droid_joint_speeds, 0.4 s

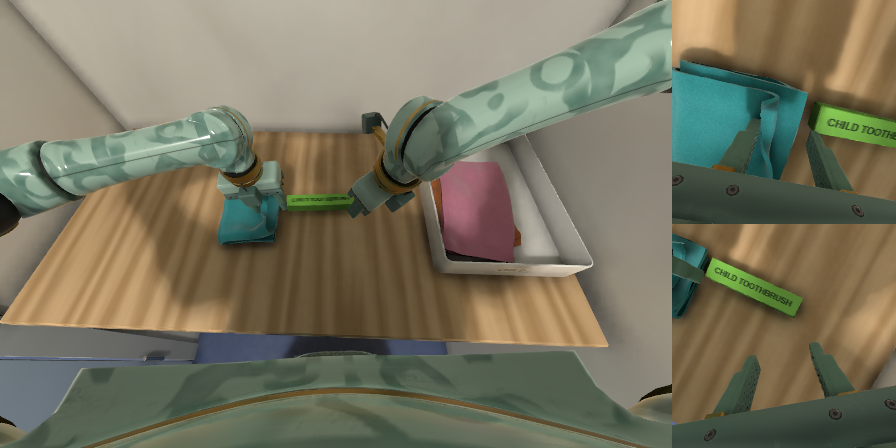R joints 120 29 -120 127 90 -64 83, 430 -69 104, 26 20 -94, 61 -79 0, 56. L joints 82 40 -86 110 100 -96 101, 475 139 38, 9 -10 -99, 3 -99 10, 52. Torso joints 267. Base. Camera 163 -2 485, 50 -2 -87, -3 -100 0

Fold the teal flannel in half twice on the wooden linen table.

[0.00, 0.00, 0.00, 0.00, 0.00, 0.00, 0.00, 0.49, 0.01, -0.12, 0.01, -0.11, 0.00, 0.02, 0.02, 0.53, 0.000, 0.000, 0.000, 0.000]
